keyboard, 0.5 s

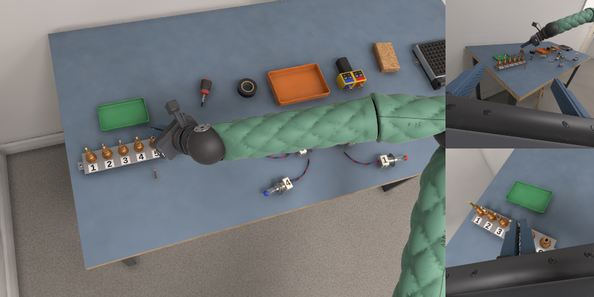R -72 855 406, -61 66 44, 59 0 81, 4. L -355 753 -83, 45 7 89, 89 5 -45, 110. Camera 998, 11 91 39, 99 -12 0

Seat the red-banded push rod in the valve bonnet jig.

R> a5 f12 w11 i1 e1 x4 L> s1
